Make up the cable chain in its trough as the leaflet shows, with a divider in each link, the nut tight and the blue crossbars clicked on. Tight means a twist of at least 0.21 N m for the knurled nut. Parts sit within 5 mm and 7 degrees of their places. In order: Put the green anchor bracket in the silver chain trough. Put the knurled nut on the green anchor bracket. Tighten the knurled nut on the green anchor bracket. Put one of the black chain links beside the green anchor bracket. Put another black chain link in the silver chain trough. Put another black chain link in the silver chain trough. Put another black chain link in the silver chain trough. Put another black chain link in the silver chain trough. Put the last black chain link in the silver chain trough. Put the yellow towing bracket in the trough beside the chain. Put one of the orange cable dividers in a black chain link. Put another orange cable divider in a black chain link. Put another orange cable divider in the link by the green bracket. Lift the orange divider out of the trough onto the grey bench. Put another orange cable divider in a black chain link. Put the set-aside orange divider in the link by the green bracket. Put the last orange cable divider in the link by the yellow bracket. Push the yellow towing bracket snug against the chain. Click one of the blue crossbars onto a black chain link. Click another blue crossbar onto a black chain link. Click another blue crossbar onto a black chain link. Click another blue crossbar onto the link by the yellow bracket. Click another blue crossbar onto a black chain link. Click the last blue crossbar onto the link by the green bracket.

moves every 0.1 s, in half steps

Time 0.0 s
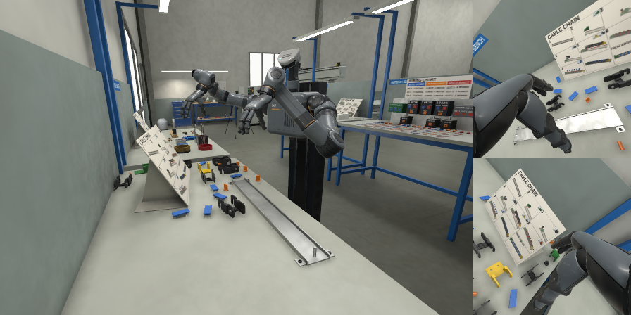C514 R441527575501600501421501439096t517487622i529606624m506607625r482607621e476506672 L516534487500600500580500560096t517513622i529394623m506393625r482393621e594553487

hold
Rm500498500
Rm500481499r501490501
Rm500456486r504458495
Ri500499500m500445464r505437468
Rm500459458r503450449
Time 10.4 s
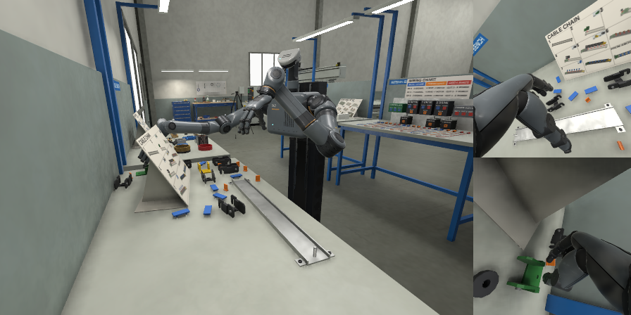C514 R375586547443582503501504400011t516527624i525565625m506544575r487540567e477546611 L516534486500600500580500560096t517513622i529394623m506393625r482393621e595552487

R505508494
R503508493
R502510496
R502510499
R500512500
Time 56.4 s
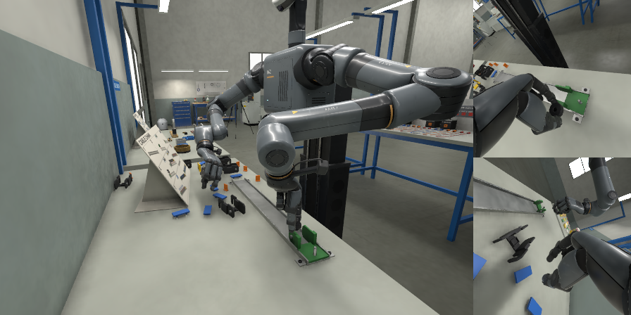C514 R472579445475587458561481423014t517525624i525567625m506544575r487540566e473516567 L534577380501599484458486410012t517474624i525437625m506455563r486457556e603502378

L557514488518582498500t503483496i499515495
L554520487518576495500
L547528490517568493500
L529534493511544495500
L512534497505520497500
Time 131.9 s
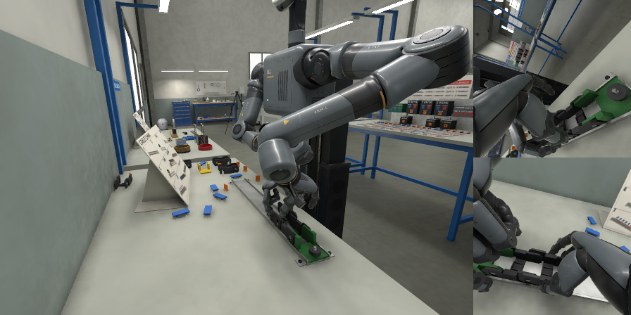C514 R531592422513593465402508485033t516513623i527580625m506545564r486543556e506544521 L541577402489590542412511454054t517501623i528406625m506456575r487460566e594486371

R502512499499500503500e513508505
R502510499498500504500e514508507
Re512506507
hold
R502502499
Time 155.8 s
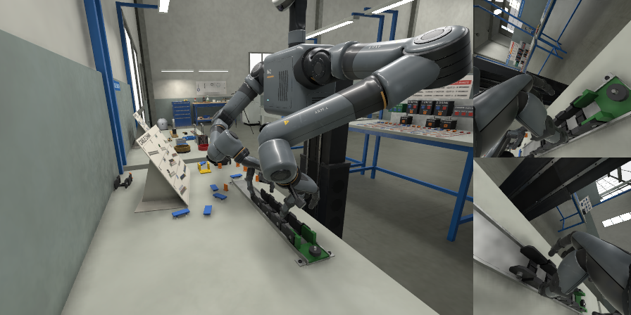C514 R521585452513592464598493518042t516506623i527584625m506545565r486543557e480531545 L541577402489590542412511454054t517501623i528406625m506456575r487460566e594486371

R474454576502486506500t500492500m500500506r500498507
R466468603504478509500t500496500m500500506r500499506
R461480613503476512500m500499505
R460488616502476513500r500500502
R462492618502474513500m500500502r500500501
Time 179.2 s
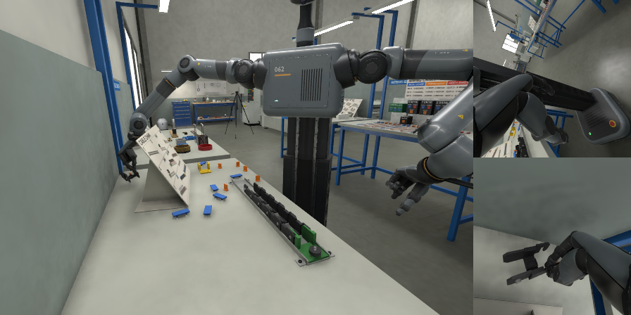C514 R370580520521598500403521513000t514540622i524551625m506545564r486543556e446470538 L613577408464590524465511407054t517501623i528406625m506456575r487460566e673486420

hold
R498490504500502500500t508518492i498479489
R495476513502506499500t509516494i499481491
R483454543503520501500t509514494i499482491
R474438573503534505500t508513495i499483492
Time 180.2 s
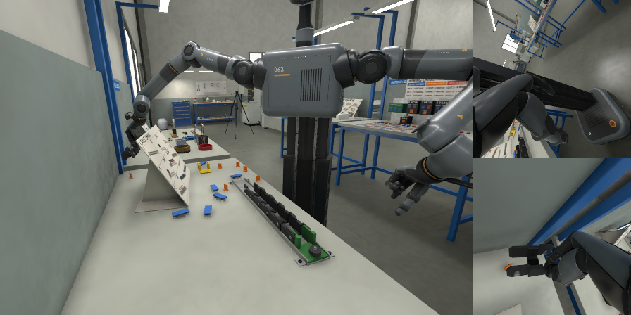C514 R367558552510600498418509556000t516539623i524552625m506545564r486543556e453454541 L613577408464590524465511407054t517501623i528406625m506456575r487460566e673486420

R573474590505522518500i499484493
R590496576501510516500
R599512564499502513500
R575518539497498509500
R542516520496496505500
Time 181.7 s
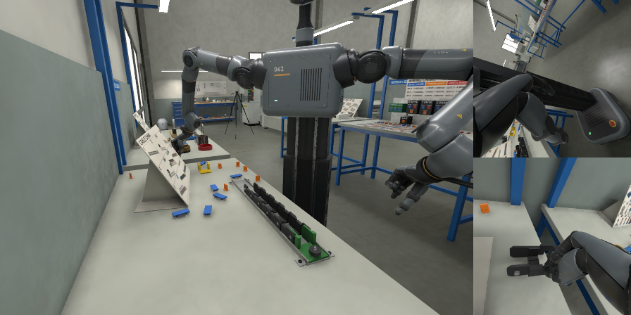C514 R410583580496598481411506546000t517539623i524552625m506545564r486543556e452459544 L613577408464590524465511407054t517501623i528406625m506456575r487460566e673486420

R501514494
R501502497
hold
hold
hold
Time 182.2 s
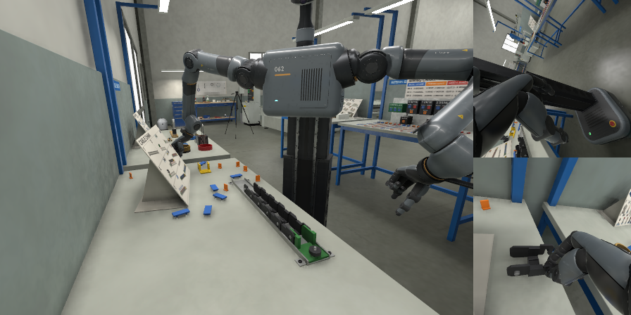C514 R410585579496598481411506546000t517539623i524552625m506545564r486543556e452461545 L613577408464590524465511407054t517501623i528406625m506456575r487460566e673486420

R500500500498500501500
R505502497498500504500
R509504496497500507500
R509506496494500509500
R508508497494500509500
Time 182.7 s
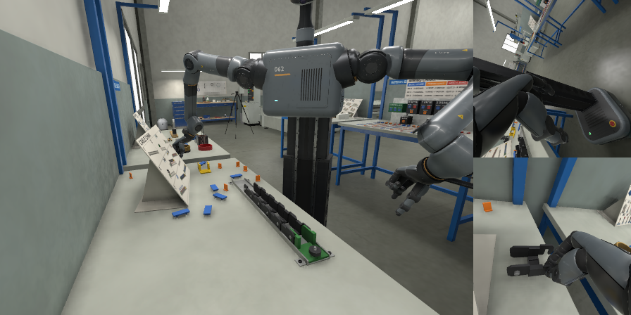C514 R411586578492597479411503546000t517539623i524552625m506545564r486543556e452463546 L613577408464590524465511407054t517501623i528406625m506456575r487460566e673486420

R508508497494500509500
R508508494494500509500
R508506494496500508500
R509506496496500508500
R508508497496500508500
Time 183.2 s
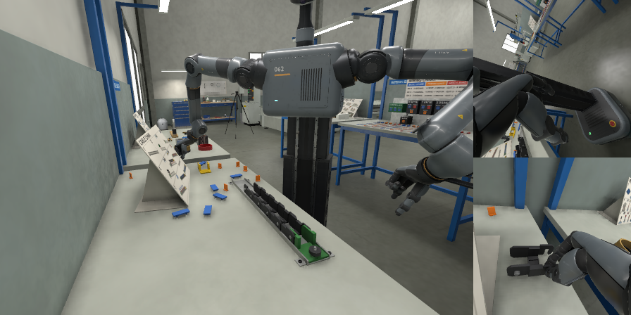C514 R413588577485596475411498546000t517539623i524552625m506545564r486543556e453466548 L613577408464590524465511407054t517501623i528406625m506456575r487460566e673486420

R503508498
R500506500
R497506499
R500506500
R500504500
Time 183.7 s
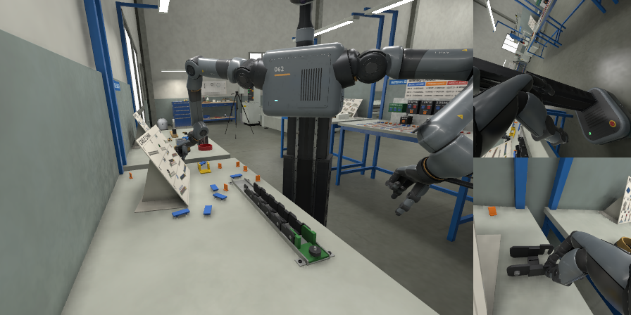C514 R414590577483595473411497546000t517539623i524552625m506545564r486543556e453468550 L613577408464590524465511407054t517501623i528406625m506456575r487460566e673486420

R500504500
R502504499
R500500500
hold
R500500500
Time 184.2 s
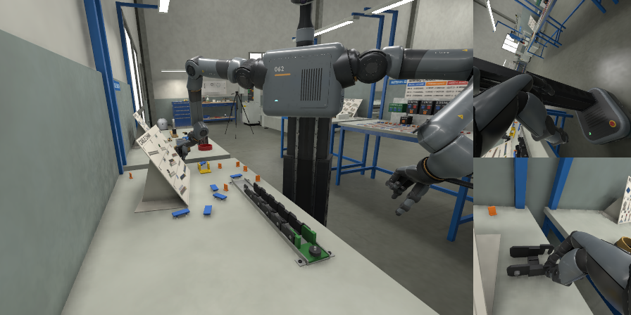C514 R414590577483595473411497546000t517539623i524552625m506545564r486543556e453468550 L613577408464590524465511407054t517501623i528406625m506456575r487460566e673486420

hold
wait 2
Rt505509497i499488495
Rt502503499i500496498
Rt500499500i500501500
Rt500499500i500501500
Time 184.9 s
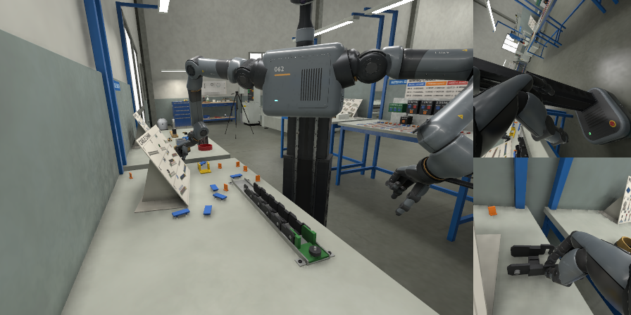C514 R414590577483595473411497546000t516538623i524554625m506545564r486543556e453468550 L613577408464590524465511407054t517501623i528406625m506456575r487460566e673486420

Rt500498500i500501500
Rt500498500i500502500
Rt501494500i501507499m500500502r500499502
Rt500488500i501513499m500499505r500499505
Rt500490501i501511500m500498507r500498506
Rt500495500m500499507r500498506
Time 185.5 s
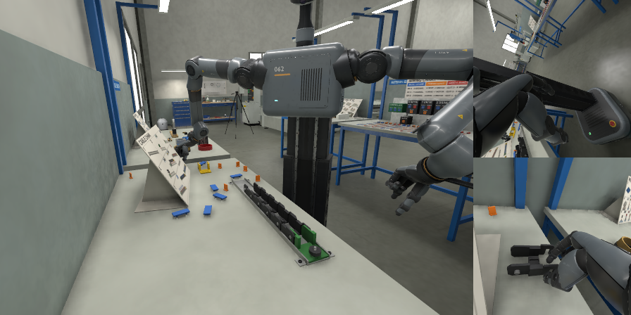C514 R414590577483595473411497546011t516527623i525565625m506544568r487541561e453468550 L613577408464590524465511407054t517501623i528406625m506456575r487460566e673486420

Rm500500506r500499505
Rr500500504
Rt500499500
hold
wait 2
R502498499
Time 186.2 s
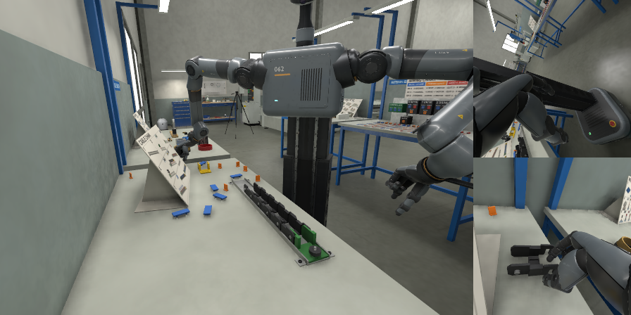C514 R414590577483595473411497546013t516525623i525567625m506544574r487540567e453468550 L613577408464590524465511407054t517501623i528406625m506456575r487460566e673486420

hold
R500494500
R498480501
R498466501
R500460500
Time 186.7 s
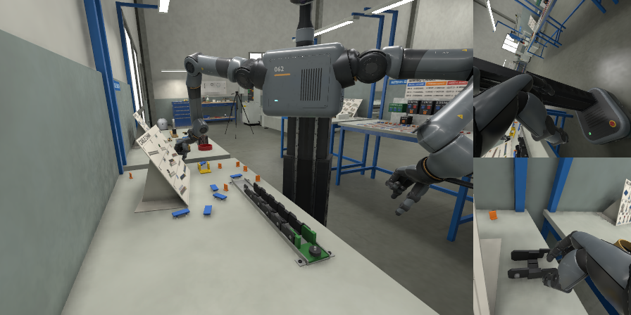C514 R414586577483595473411497546014t516525623i525567625m506544574r487540567e453465548 L613577408464590524465511407054t517501623i528406625m506456575r487460566e673486420

R500462500
R500478500
R500494500
hold
R500500500
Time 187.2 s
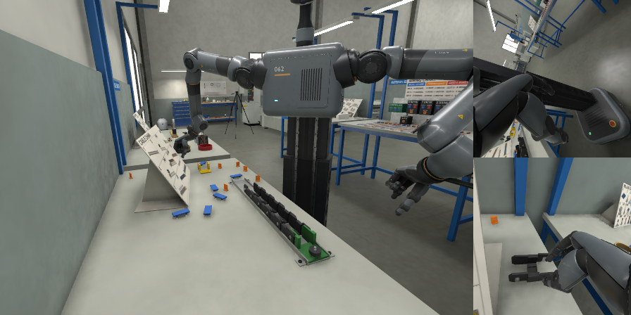C514 R414581576483595473411497546014t516525623i525567625m506544574r487540567e452461545 L613577408464590524465511407054t517501623i528406625m506456575r487460566e673486420

R500498500502500499500t500497501i500503500
R500492500502498499500t501491501i501509500
R495488496506494498500t500487500i501513500
R483492490520480494500t500484500i501516500
R472498480531466489500t500482500i502517500
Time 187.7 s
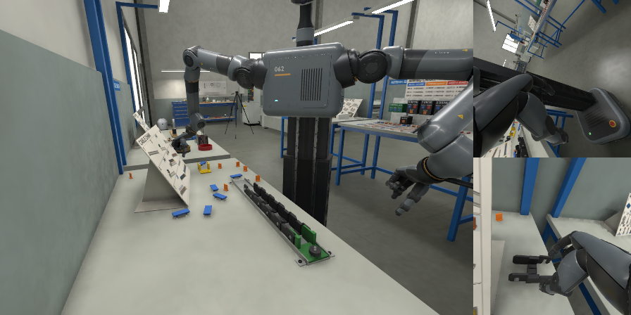C514 R412579575489598482407496536037t517510624i527583625m506544574r487540567e452458544 L613577408464590524465511407054t517501623i528406625m506456575r487460566e673486420

R468496474535458488500t500486500i501513500
R471494471534458489500
R482502481523474491500
R493510493509488496500
R499508498502496499500
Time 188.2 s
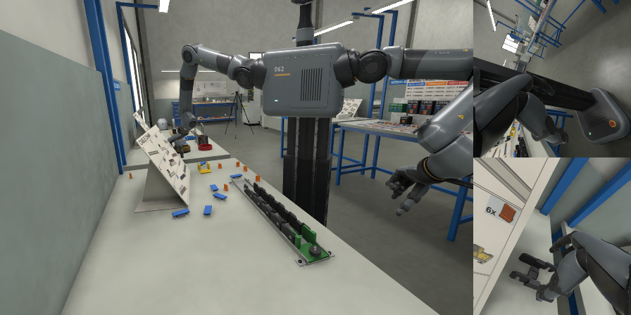C514 R407580571498600501401498511053t516499624i528593625m506544574r487540567e452455541 L613577408464590524465511407054t517501623i528406625m506456575r487460566e673486420

hold
hold
hold
R499520498t500502500i500498500
R499540498t501504500i500496500
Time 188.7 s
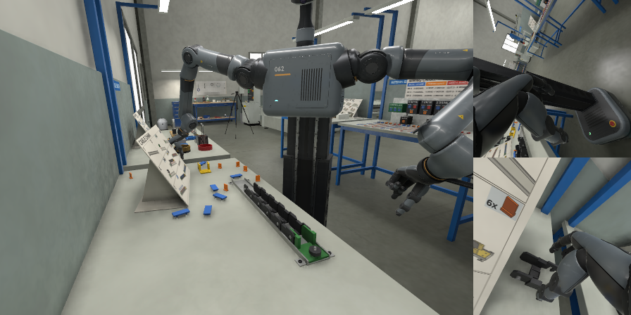C514 R407582571498600502401498511053t516499624i528593625m506544574r487540567e452457542 L613577408464590524465511407054t517501623i528406625m506456575r487460566e673486420

R500544500t500504500
R500536500500502500500t500504500i500496500
R500524500t500504500i500496500
R500512500i500496500
R502504499t500503500i500496500
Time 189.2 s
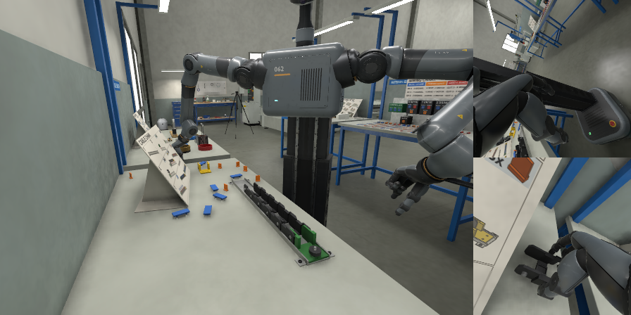C514 R407591571499600501401499512043t517506624i527586625m506544574r487540567e452464546 L613577408464590524465511407054t517501623i528406625m506456575r487460566e673486420

Rt500503500i500496500
Ri500496500
Rt500502500i500496500
Rt500502500i500495500
Rt500502500i500495500
Rt500498500i500499500
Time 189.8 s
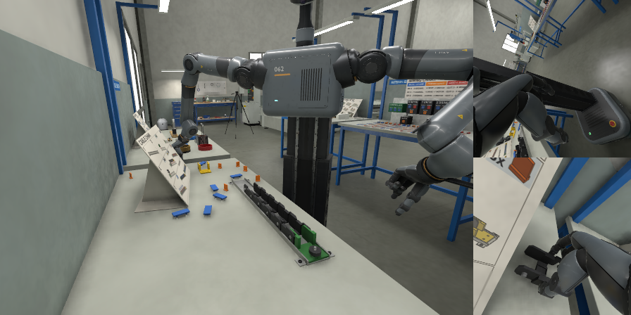C514 R407591571499600501401498512037t517508624i527580625m506544574r487540567e452464546 L613577408464590524465511407054t517501623i528406625m506456575r487460566e673486420

Rt500508500i499491499m500500499r500500499
Rt501519498i499482496m500500497r500500497
Rt502528496i498476494
Rm500500497r500500497
Rt504528495i498474493m500500497r500500497
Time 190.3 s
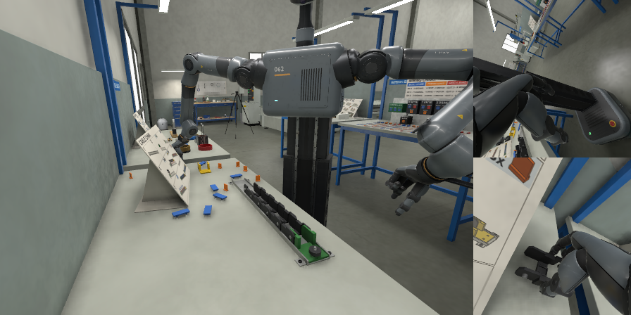C514 R407591571499600502401498512034t515510624i526578625m506544571r487540563e452464546 L613577408464590524465511407054t517501623i528406625m506456575r487460566e673486420

Rm500500497r500500497
R500496500m500500497r500500497
R500480500
R499458506501504497500m500500497r500501497
R494428516504522492500
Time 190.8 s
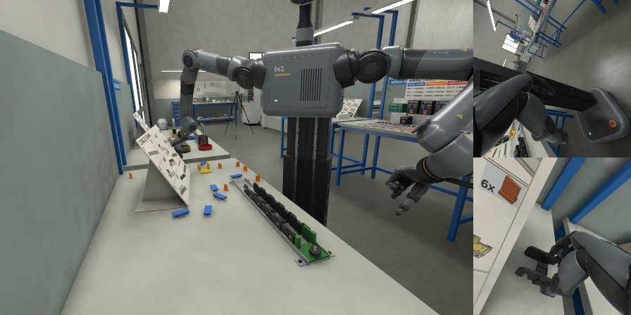C514 R406584572500600502401500515034t515510623i526577625m506544566r487541558e452460544 L613577408464590524465511407054t517501623i528406625m506456575r487460566e673486420

R491408526507538488500t506527496m500500497r500501498
R499426520507538488500
R505454511508532490500
R509472506507526493500m500501499r500501499
R511476505504524492500e515472497
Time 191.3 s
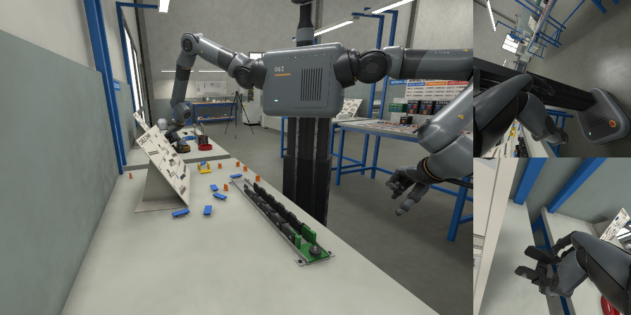C514 R408569576510599506411507545034t516510623i526577625m506544564r486542557e454445534 L613577408464590524465511407054t517501623i528406625m506456575r487460566e673486420

R511476502505524494500e529470521
R515476497507528496500e534470528
R530482491504530492500e523476513
R532480493506530491500e516478499
R551480482508544490500
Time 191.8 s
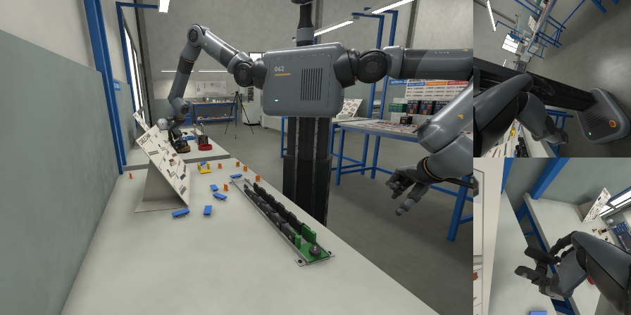C514 R415563575518598506429509570035t516510623i526577625m506545563r486543556e460438537 L613577408464590524465511407054t517501623i528406625m506456575r487460566e673486420

R580480465508564490500
R599482450509574492500
R607488440509570492500
R609498433507566493500
R605504431505562494500
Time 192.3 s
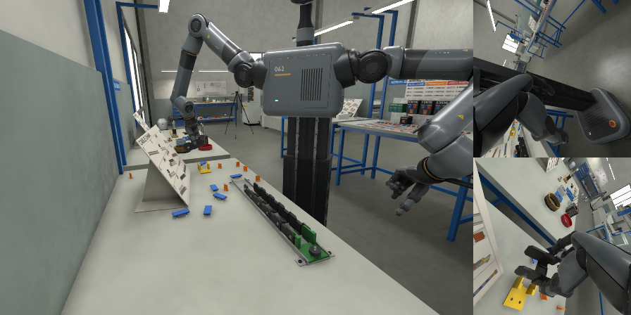C514 R440560561525597499481506598035t516510623i526577625m506545563r486543556e464431530 L613577408464590524465511407054t517501623i528406625m506456575r487460566e673486420

R600508427507558496500
R598510424506554498500
R598512419506554498500
R597514415507554500500
R593516413508552502500
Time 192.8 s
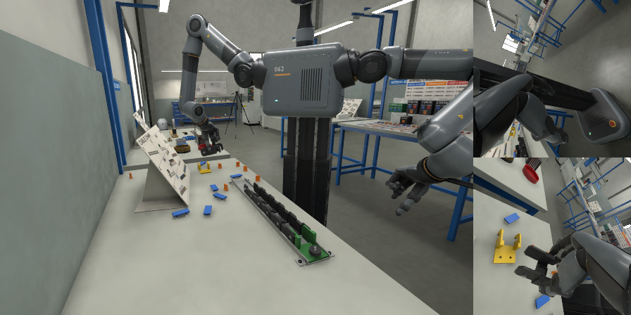C514 R467563539523597492534500594035t516510623i526577625m506545563r486543556e462432528 L613577408464590524465511407054t517501623i528406625m506456575r487460566e673486420

R590518412508552502500
R587520407508552502500
R582520403509552503500
R576520405511550502500e461578524
R570520407513548501500
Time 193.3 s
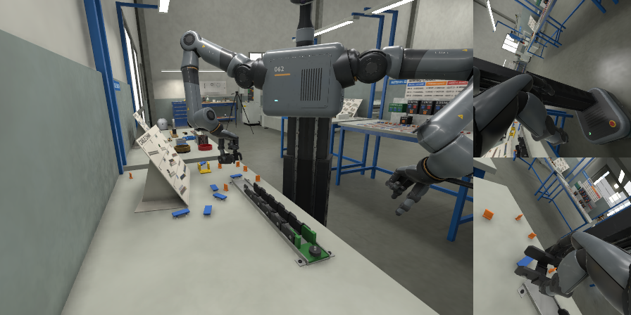C514 R492569511516599494577492564035t516510623i526577625m506545563r486543556e453446533 L613577408464590524465511407054t517501623i528406625m506456575r487460566e673486420

R563520407516548502500
R557522406516548502500
R552526402517550500500
R545530399521550498500
R534526422518536498500
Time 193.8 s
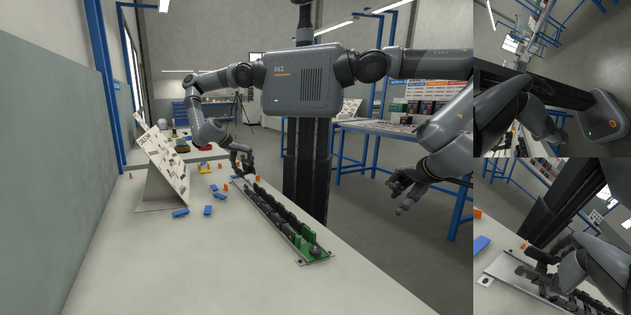C514 R507577486516599504596484522035t516510623i526577625m506545563r486543556e449489544 L613577408464590524465511407054t517501623i528406625m506456575r487460566e673486420

R518518459509518499500
R505510487502508499500
R502504499
hold
hold
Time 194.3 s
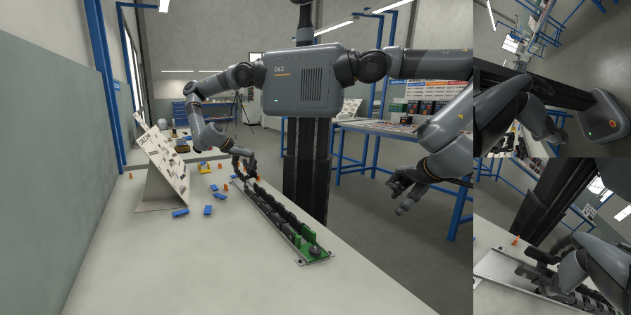C514 R508579483517598506597483517035t516510623i526577625m506545563r486543556e449497542 L613577408464590524465511407054t517501623i528406625m506456575r487460566e673486420

hold
R499500498503502501500
R497502499504502502500
R497506499
R500510500
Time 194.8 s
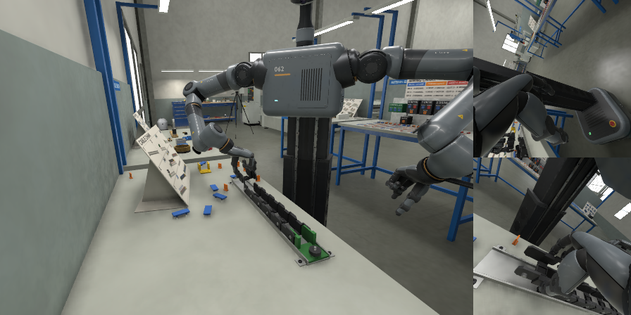C514 R508580482516598507597483516035t516510623i526577625m506545563r486543556e449497542 L613577408464590524465511407054t517501623i528406625m506456575r487460566e673486420

R500510500
R500510500
R503508501
R508504502
R509502503499502503500
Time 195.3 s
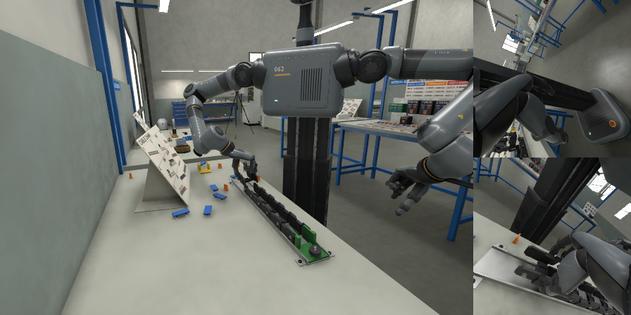C514 R509582483515599507597484515035t516510623i526577625m506545563r486543556e450499542 L613577408464590524465511407054t517501623i528406625m506456575r487460566e673486420

R509502503498502511500
R509504503495500518500
R509506503492500520500
R508506502492500517500
R503508501495500511500
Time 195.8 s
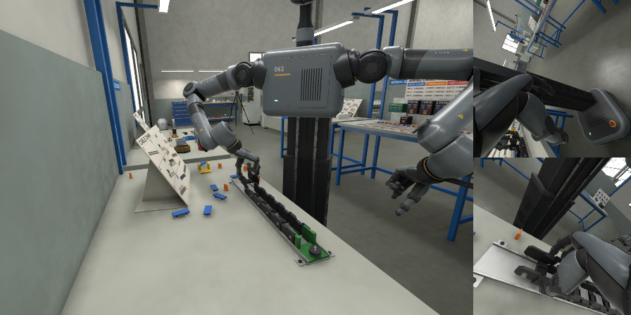C514 R510584483500600502599499516035t516510623i526577625m506545563r486543556e449498542 L613577408464590524465511407054t517501623i528406625m506456575r487460566e673486420

R497508499
R494510499
R496510498
R497510499
R500510500
